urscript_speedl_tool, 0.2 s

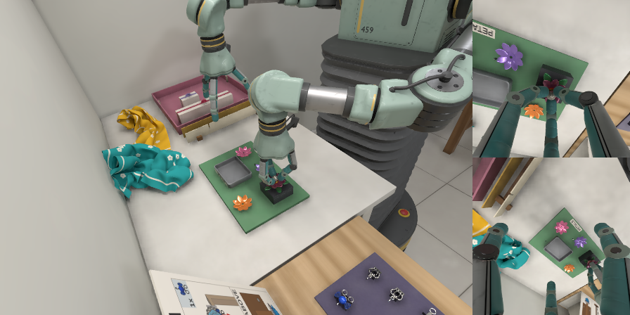R -86 364 670, 0 100 0, 71 0 -71, 142, tips 0 -82 147, 71 41 147, -71 41 147. L 34 490 475, 0 100 0, 98 0 -20, 12, tips 0 13 147, 11 -7 146, -14 -8 147. Base. Camera 562, -9 65 75, 99 14 0

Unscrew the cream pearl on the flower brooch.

speedl(in_tool([0.000, 0.000, 0.000, 0.00, 0.00, 0.00]), a=5) # right
rq_move(0) # right
set_thumb([0.000, 0.000, 0.000]) # right
set_index([0.000, 0.000, 0.000]) # right
set_middle([0.000, 0.000, 0.000]) # right
speedl(in_tool([0.004, 0.005, 0.004, -0.02, 0.00, 1.84]), a=5) # left
rq_move(227) # left
set_thumb([0.000, 0.023, 0.003]) # left
set_index([0.012, -0.011, -0.003]) # left
set_middle([-0.018, -0.006, 0.001]) # left
set_base([0.000, 0.000, 0.00])
